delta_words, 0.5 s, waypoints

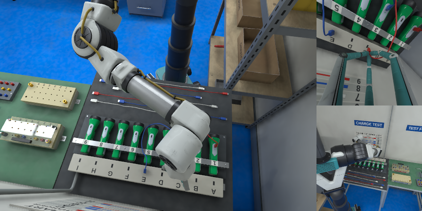R 81 681 42, 14 98 -13, 96 -16 -21, 0, tips 0 -7 199, 6 5 199, -4 2 199. Base. Camera 1594, 0 91 42, 100 0 0

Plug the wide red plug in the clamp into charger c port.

R left 2 down 9 near 3 tipaway 1 cw 2 tipright 2 close 1t500506498i491493496m507496497 B500500500
